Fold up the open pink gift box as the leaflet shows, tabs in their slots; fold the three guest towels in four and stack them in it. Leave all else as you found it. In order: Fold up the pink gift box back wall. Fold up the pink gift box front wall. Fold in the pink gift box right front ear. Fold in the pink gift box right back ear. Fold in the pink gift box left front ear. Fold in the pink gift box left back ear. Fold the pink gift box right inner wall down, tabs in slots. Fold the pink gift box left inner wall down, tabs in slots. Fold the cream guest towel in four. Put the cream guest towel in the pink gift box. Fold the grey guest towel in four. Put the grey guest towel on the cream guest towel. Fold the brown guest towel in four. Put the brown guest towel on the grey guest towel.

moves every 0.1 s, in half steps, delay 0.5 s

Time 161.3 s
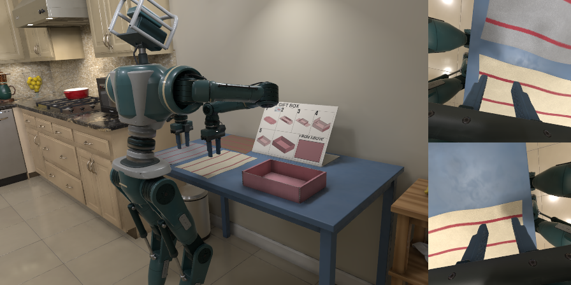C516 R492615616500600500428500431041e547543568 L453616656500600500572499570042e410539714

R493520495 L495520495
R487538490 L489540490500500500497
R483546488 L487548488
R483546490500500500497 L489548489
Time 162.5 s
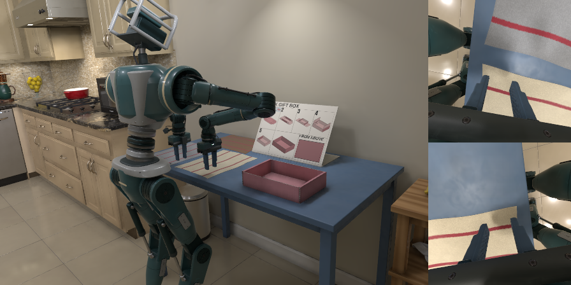C516 R486632612500600500428500431038e544554569 L448633652500600500572500569036e412551711

R500508500 L500508500
hold
R500500500500500500497
R500500500500500500508
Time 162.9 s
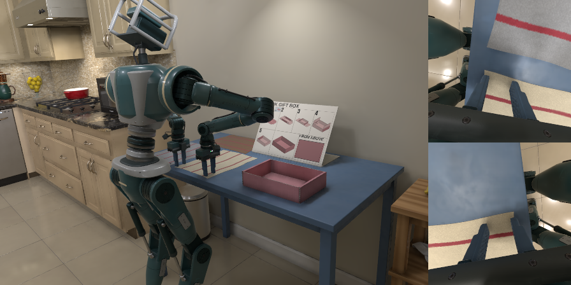C516 R485638611500600500428500431038e543558570 L447638651500600501572500569036e412554710

hold
hold
hold
hold
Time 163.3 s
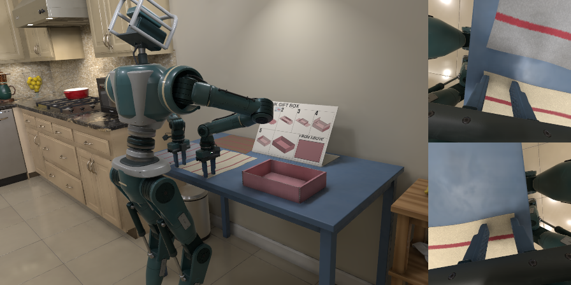C516 R485638611500600500428500431038e543558570 L448639651500600501572499569036e412555710

R500502500
R500504500500500500496 L500504500498500500496
R502504502 L502504502
R504504503500500500492 L502504502500500502491
R505504505 L503504504
R505504505500500500490 L503504504500500500496
R505504505 L503504504
R505504505 L501504504500500500496
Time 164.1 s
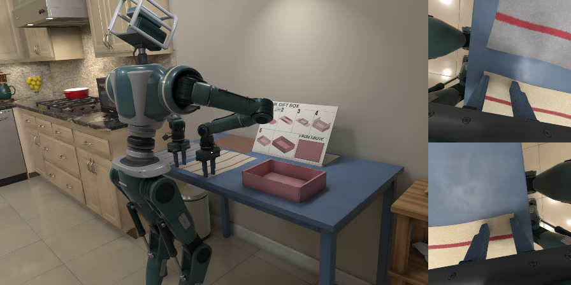C516 R485638611500600500428500431036e543558570 L448639651501600500572499569033e412555710

R504504503500500500493 L503504504
R505504505500500500490 L503504504500500502495
L505504507
R505504505500500500494 L503504504500500500496
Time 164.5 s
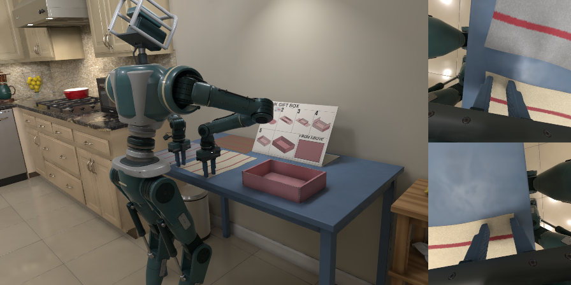C516 R486638612500600500428500431031e543558570 L448639652500600500572499569024e412554710

R505504505 L505504507
R507504505500500500494 L503504504500498500495
R507504505 L505504507e504494501
R508504503500500500495 L503504506500500502495
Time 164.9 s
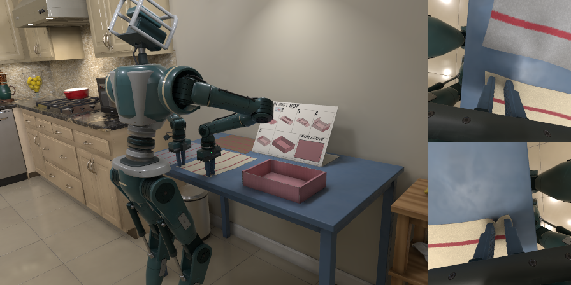C516 R486638612500600500428500431017e543558570 L449639653500600500573500569016e412554710

R508504503500500500495 L503504506
hold
R506504501498502498500
L500504502
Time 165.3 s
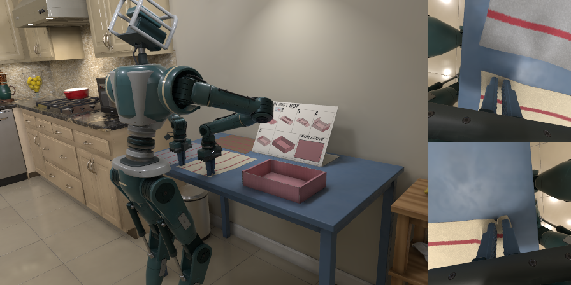C516 R487638613500600500428500431011e543557570 L450639653500600500572500569006e412553710

hold
hold
L499494504502500498500
L499488504503500496513
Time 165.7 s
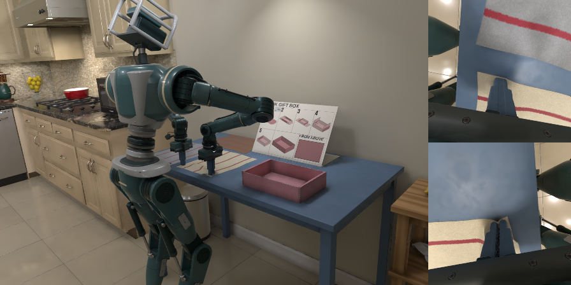C516 R487638614499600500428500430003e543557570 L450639654500600500572500569000e413553710

L498490500502500498500
L499496496502500500522
L497498494
L497498496500500500517
